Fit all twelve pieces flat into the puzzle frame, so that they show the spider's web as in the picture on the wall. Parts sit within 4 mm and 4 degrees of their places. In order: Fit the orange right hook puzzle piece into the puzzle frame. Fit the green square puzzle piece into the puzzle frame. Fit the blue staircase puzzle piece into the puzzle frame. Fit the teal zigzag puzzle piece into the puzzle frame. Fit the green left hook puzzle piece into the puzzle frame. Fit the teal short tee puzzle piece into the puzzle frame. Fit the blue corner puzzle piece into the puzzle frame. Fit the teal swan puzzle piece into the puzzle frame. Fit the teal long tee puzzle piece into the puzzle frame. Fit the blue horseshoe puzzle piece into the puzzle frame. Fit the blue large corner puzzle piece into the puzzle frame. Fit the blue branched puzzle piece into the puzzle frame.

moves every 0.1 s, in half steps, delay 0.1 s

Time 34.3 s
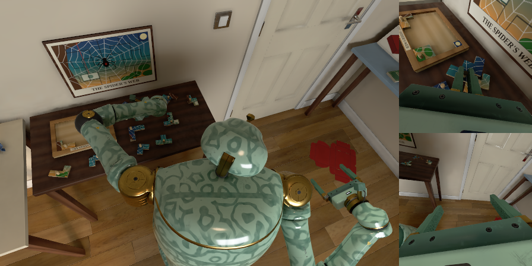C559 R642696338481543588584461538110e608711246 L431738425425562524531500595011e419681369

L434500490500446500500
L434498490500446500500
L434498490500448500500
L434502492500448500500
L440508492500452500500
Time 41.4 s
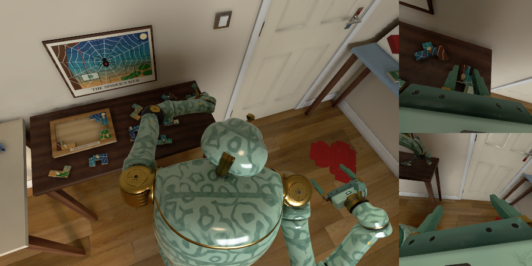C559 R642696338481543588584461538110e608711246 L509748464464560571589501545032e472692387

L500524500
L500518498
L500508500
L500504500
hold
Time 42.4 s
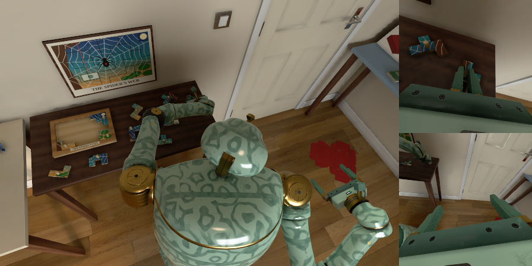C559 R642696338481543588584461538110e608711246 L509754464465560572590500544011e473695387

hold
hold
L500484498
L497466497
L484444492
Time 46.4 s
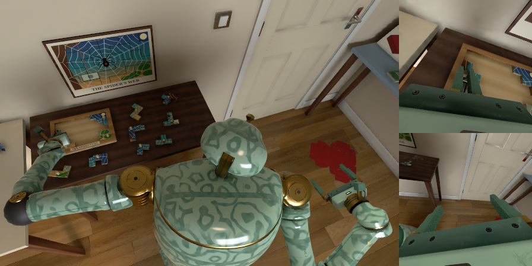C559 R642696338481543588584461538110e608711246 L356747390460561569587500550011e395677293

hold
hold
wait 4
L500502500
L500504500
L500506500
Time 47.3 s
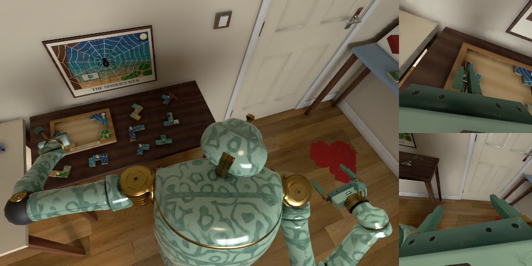C559 R642696338481543588584461538110e608711246 L356748390460561569587500550011e395677293

L500508500
L500510498
L501508498
L501506496
L500504498
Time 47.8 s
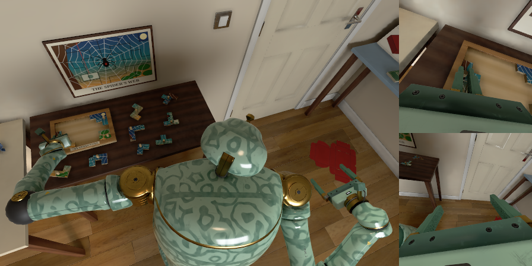C559 R642696338481543588584461538110e608711246 L356750390460561569587500550011e395678293

hold
hold
L500500498500500500510
hold
hold
hold
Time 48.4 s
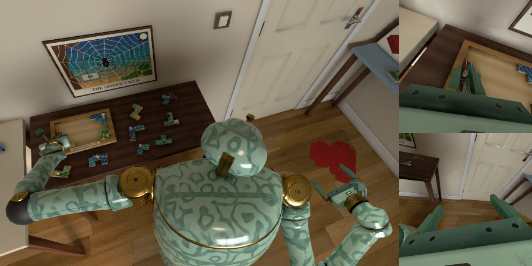C559 R642696338481543588584461538110e608711246 L355751390460561569587500550021e395679293

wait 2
L500486500
L501472496500498500500
L507454478500492500500
L512444456500484500500e516484447
L519454427498472499500e526494423
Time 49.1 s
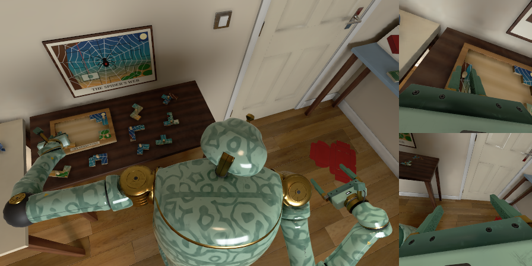C559 R642696338481543588584461538110e608711246 L356745388458561568585500552021e395676290

L524472405497464497511e533502419
L526488397497462497500e538508422
L525498395497460497500e539510433
L524512399498462499500e537512441
L523524412498466499500e531514457
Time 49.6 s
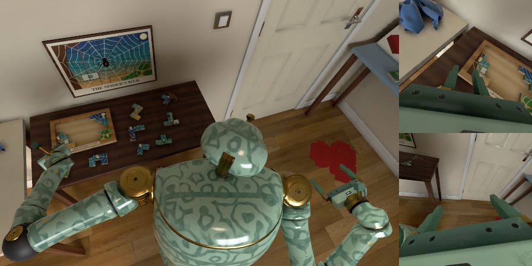C559 R642696338481543588584461537110e608711246 L362738363441563550564500576032e404676269

L517534436500474498500e522520472
L511542460500484498500e511520487
L503536481e503516497
L500524494e500514502
L501512498
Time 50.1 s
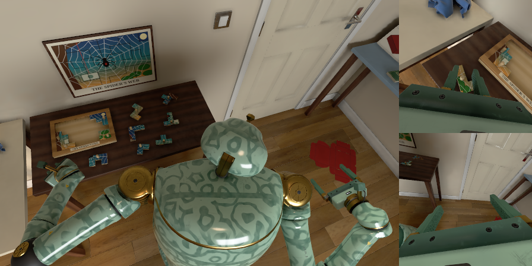C559 R642696338481543588584461538110e608711246 L366746348433564537549501587032e410681262

L502504500
hold
hold
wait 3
L500508500
L500516500
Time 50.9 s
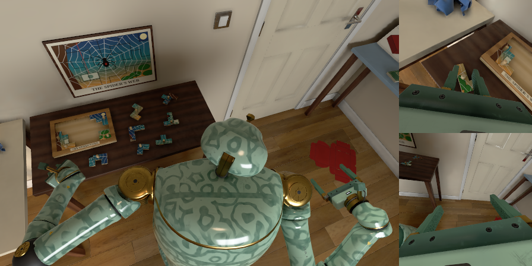C559 R642696338481543588584461538110e608711246 L366748348433564537548501587032e410682262

L500522500
L500522500
L500516500
L500510500
hold
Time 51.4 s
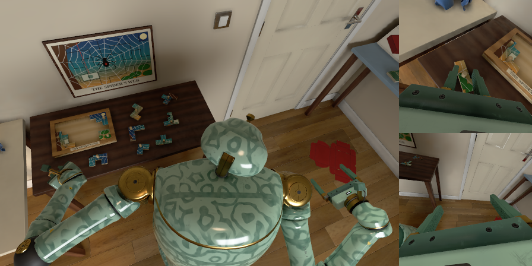C559 R642696338481543588584461538110e608711246 L366753348433564537549501587032e409684264

L500502498
L500502498500502498468
hold
L500498502500500500500
L500498502
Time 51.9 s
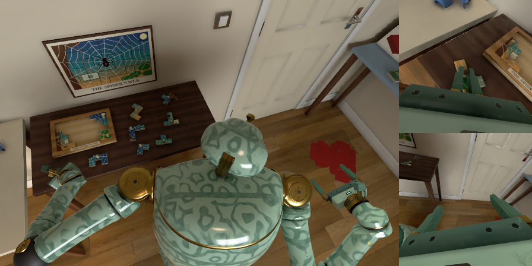C559 R642696337481543588584461538110e608711246 L366754347434565537549500587011e409683264

hold
hold
L500486500e504498493
L502468501e505492495
L509448512500496500500e498484500
L517436529500492500500e487488516
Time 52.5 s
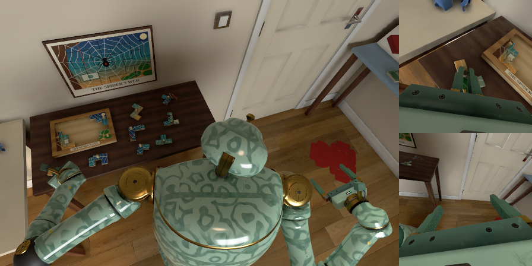C559 R642696338481543588584461538110e608710246 L366751348433565537549500587011e409683263

L530444552500484500500e467506549
L541458574500478500500e446514588
L549476587498476500500e435512628
L551488590498476500500
L554494592500474502500
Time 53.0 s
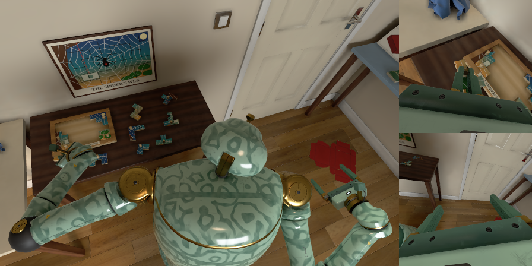C559 R642696338481543588584461537110e608711246 L375739363429565526535500594011e399683281

L553500588500474502500
L547510579500478500500
L541520566500482500500
L530530546500488500500
L517536527500492498500
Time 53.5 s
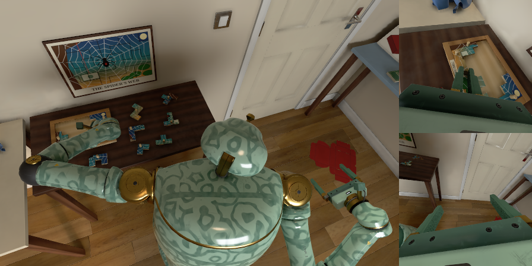C559 R642696338481543588584461538110e608711246 L388740385424564511514501599011e394677324

L507530513
L503522503
hold
L500502498
L500500500
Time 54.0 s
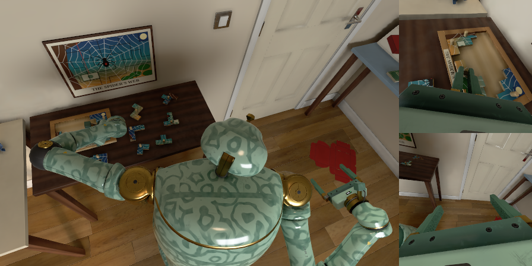C559 R642696338481543588584461538110e608711246 L391747389424564508511501599011e396677333

L500500500
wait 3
L500500500
L500504500
L500506500
L500508500
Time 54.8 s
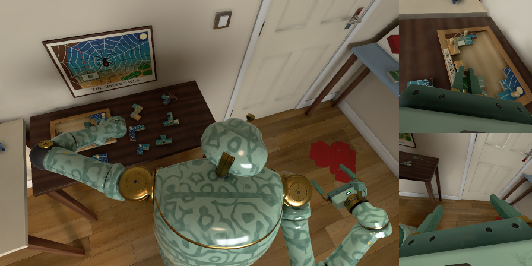C559 R642696338481543588584461538110e608711246 L391748389424564508511501599011e396677334

L500508498
L501508498
L502508500
L502506500
L501504498
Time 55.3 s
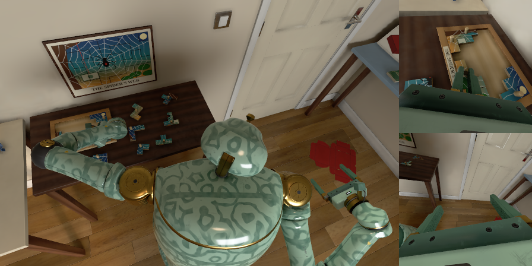C559 R642696338481543588584461538110e608711246 L391750389424564508511501599011e396678335

hold
hold
L500500500500500500510
hold
L500500500
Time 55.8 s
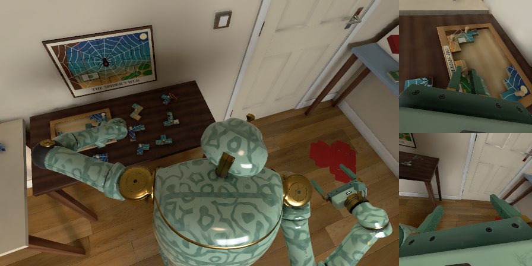C559 R642696338481543588584461538110e608711246 L391751389424564508511501599021e396678335

hold
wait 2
L500486500
L504470501
L522456505500504500500
L542448512500510500500
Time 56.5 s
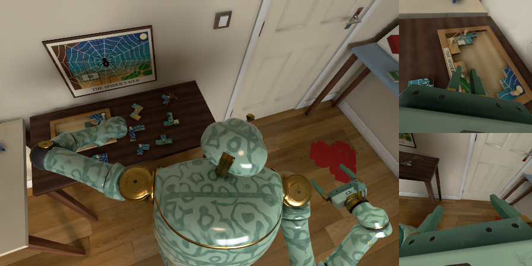C559 R642696338481543588584461538110e608711246 L392746389424564508511501599021e396677334

L567456520500514500500
L589470525500518500511
L601486524500520500500
L603496524500522498500
L604500519498522499500
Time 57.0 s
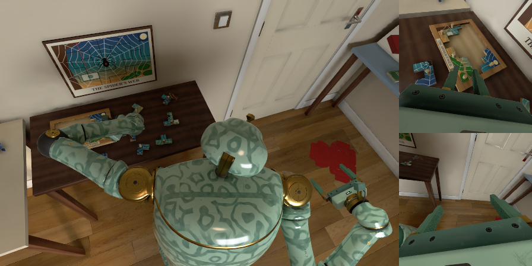C559 R642696338481543588584461537110e608711246 L414738395427565521528500596032e399674343

L605500515498522499500
L604500513500522498500
L607500508500522498500
L608500504500522498500
L607500500500524498500
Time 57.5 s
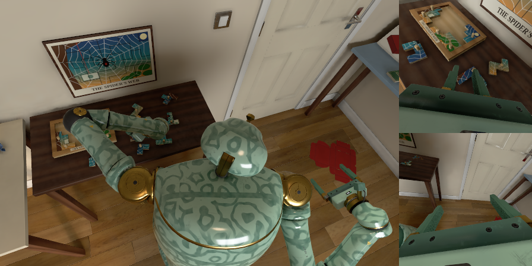C559 R642696338481543588584461537110e608711246 L443738399433565535547501588032e414672364

L604500497500524498500
L606502494497524497500
L597510492498522499500
L584520489500518498500e578516538
L563532488500514498500
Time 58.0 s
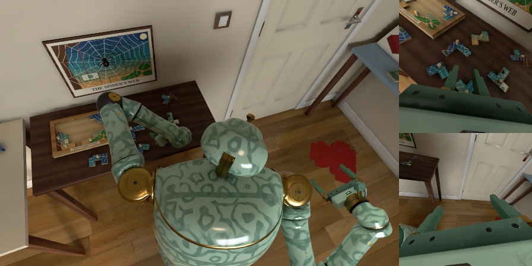C559 R642696338481543588584461537110e608711246 L471740397443566548565501576032e437668381

L537538493500508498500
L518534498500504498500
L506524499
hold
hold
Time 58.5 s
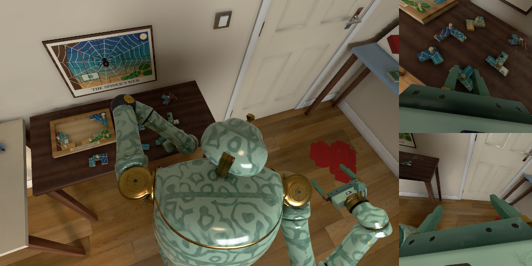C559 R642696338481543588584461538110e608711246 L478748396446567551569501572032e447676386

L500500500
hold
hold
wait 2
L500508500500502500500
L500516500
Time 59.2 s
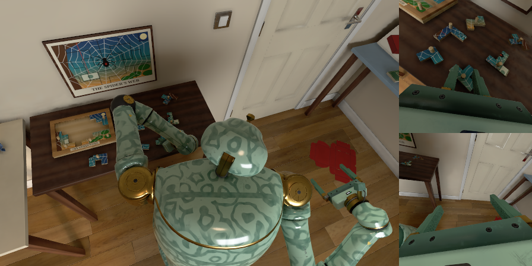C559 R642696338481543588584461538110e608711246 L478748396446567551569500572032e447676385

L498522499
L500524498
L500518500
L500508500500502500500e493516496
L500504498
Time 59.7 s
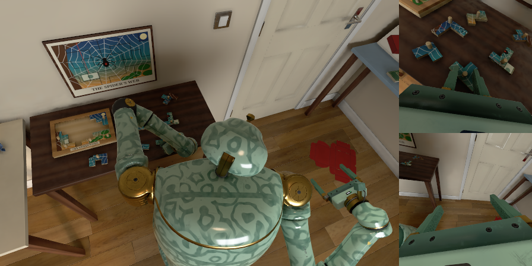C559 R642696338481543588584461538110e608711246 L478753396446567552570501572032e447681385

L500502500
hold
hold
L500500498500500500468
hold
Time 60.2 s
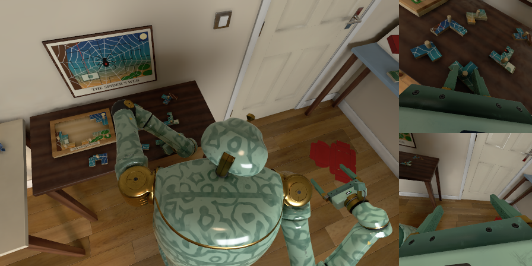C559 R642696338481543588584461538110e608710246 L478754396447567552570501571032e446683385

hold
hold
hold
hold
L500486500
L498470500
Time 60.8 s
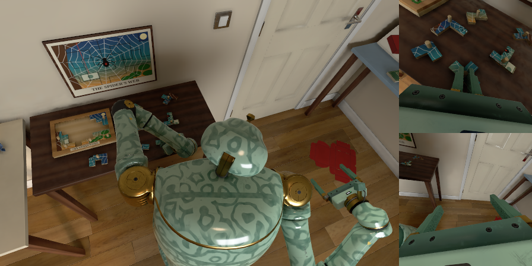C559 R642696338481543588584461538110e608710246 L478754396447567552570501571010e446683385

L487450505
L472438511500498500500
L446442522500496500500
L421454532500494502500e401488451
L407474534500494502500
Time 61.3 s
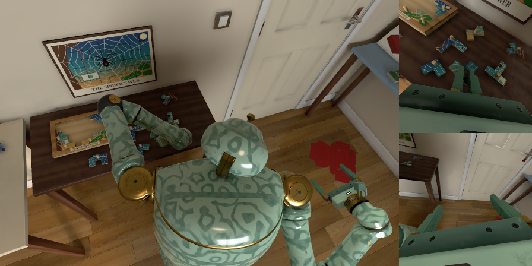C559 R642696338481543588584461538110e608710246 L469740400446567551569501572010e437672381

L401488531500494502500
L400494527502494500500
L397498524502494500500
L397500517500494502500
L394500514500494502500
